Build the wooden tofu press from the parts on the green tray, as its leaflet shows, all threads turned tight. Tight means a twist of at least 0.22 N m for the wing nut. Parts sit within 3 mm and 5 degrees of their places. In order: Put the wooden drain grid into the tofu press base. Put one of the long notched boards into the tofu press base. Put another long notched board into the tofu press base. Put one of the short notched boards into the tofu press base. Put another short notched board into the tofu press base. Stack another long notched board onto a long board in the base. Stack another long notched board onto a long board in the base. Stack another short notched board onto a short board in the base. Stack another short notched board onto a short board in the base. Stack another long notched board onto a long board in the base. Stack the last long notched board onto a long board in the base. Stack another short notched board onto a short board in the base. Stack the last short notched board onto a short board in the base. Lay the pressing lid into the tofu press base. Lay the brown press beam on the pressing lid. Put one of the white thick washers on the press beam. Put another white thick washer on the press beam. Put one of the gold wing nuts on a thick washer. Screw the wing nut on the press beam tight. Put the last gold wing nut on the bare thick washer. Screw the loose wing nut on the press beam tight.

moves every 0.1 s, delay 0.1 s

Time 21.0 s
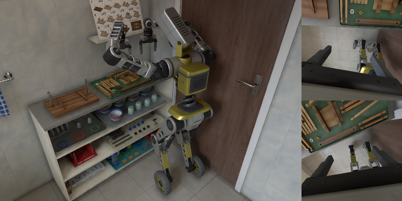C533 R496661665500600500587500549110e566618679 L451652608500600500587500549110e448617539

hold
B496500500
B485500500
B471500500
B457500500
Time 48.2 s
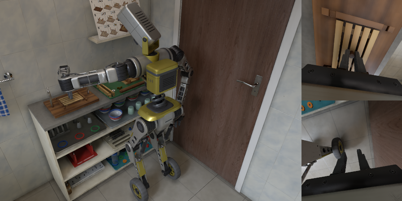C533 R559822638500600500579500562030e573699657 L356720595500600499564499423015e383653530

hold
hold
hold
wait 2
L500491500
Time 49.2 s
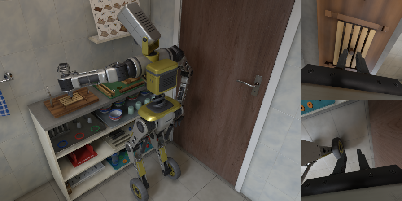C533 R559822638500600500579500562030e573699657 L357714595500600499565500424025e383652529

L521499500500485500500
L526502500500483500500
L528503500500482499500
L529503500500482499500
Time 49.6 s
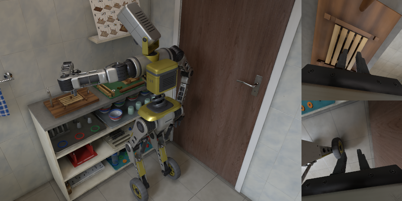C533 R559822638500600500579500562030e573699657 L365713596500600499579500438025e384651527

L529502500500481500500
L530501501500481500500
L530501502500482500500
L529501504500482499500
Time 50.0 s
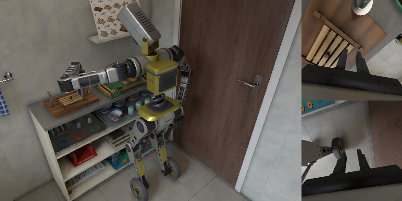C533 R559822638500600500579500562030e573699657 L378714596500600500593500463025e384652525

L529502506500482499500
L528502509500482500500e497501511
L527503511500482500500
L526502514500481500500
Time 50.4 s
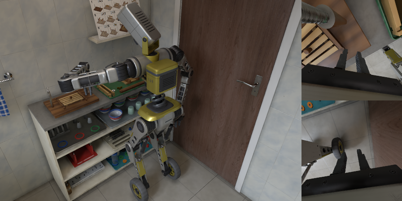C533 R559822638500600500579500562030e573699657 L390715598500600500599500489025e384653527

L525503516500481500500
L522503520500482500500
L520503523500482500500
L517504525500482500500
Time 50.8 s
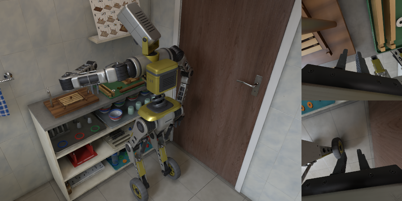C533 R559822638500600500579500562030e573699657 L401716606500600500599500516025e382655536

L515505527501482500500
L513504528501481500500e501504531
L512502528500482500500
L510500526500483500500
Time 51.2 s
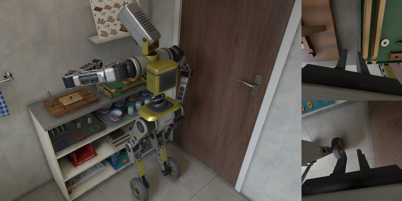C533 R559822638500600500579500562030e573699657 L408718617500600500590500543025e382659550

L509501523500484499500
L507505516501489500500
L504508508501494500500
L501506503500497500500
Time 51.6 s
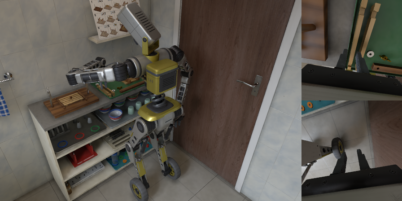C533 R559822638500600500579500562030e573699657 L411719627500600500579500562025e383661561

hold
hold
hold
L500503499500500500497
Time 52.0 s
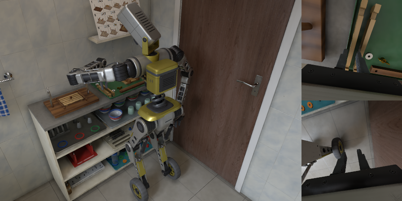C533 R559822638500600500579500562030e573699657 L412720628500600500577500564025e384661562

L500508499
L500510500
L500510500
L500508500
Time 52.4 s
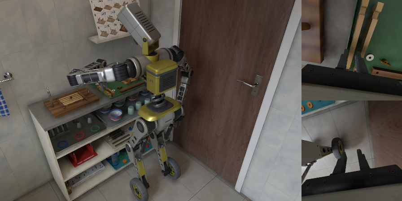C533 R559822638500600500579500562030e573699657 L412722628500600500577500564022e384663561

L500505500
L500502500
L500501500
hold
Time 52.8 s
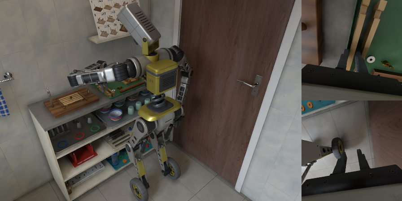C533 R559822638500600500579500562030e573699657 L412725628500600500577500564022e384664561

hold
L500500500500500500479
hold
hold
hold
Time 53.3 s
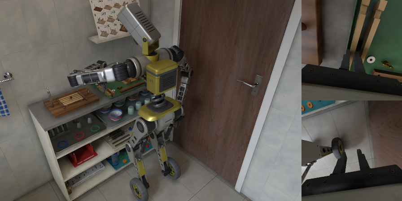C533 R559822638500600500579500562030e573699657 L412725628500600500577500564011e384664561

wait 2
L500491500
L500483499500501500500
L499481497501503500500
L497485493500505500500
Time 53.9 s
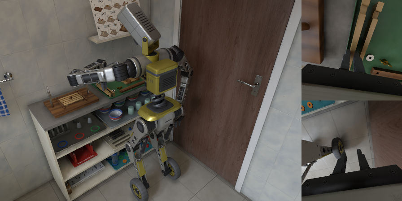C533 R559822638500600500579500562030e573699657 L412723628500600500577500564011e384662561

L495491486500510500500
L492495480500515500500
L490497476500517500500
L489498475500518500500
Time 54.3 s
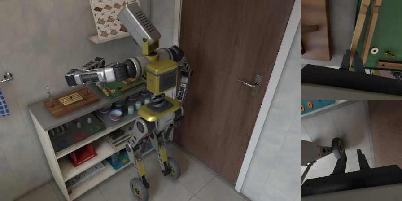C533 R559822638500600500579500562030e573699657 L410717622500600500586500551011e382660555

L488497474499518500500
L487495474499518500500
L484494476500518500500
L482495478500518500500
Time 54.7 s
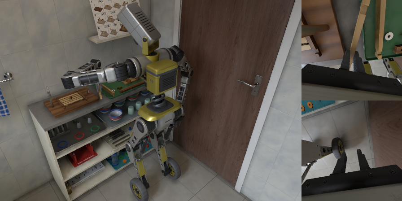C533 R559822638500600500579500562030e573699657 L404716611500600500596500527011e382657542

L480496479500518500500
L478497481500518500500
L477497482500518500500
L477497483500518500500
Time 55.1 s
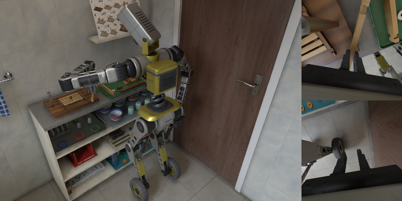C533 R559822638500600500579500562030e573699657 L396714601500600500600500500011e383654530

L476497484500518501500
L476497484499518501500
L476498484499518500500
L475498484500518500500
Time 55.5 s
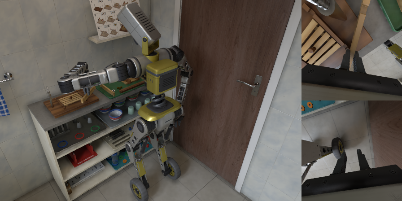C533 R559822638500600500579500562030e573699657 L386713594500600500596500473011e385651522

L474499485500518500500
L474499485500518501500
L474497486500518501500
L475496487500518500500
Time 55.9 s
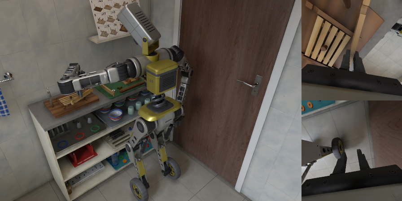C533 R559822638500600500579500562030e573699657 L376712588500600500587500451011e387650517

L477496488500517500500
L480497489500516500500
L485501492500512500500
L491506496500507500500
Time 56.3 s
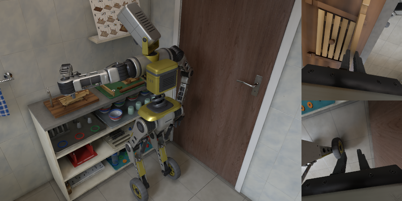C533 R559822638500600500579500562030e573699657 L365710582500600500569500428011e388649514

L497506499
L500502500
hold
hold
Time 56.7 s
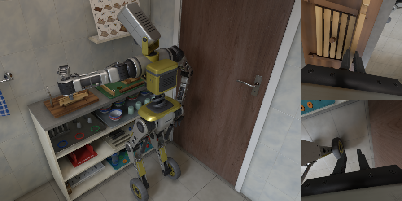C533 R559822638500600500579500562030e573699657 L363712581500600500565500424011e388649514

L499504499500501500500
L499508499
L499509500
L500509500
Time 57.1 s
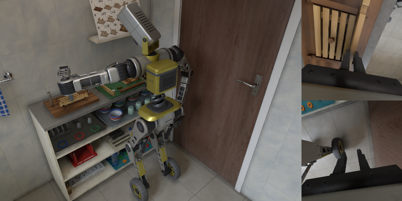C533 R559822638500600500579500562030e573699657 L362714580500600500564500423011e388649514

L500508500
L500507500
L500506501
L500505500
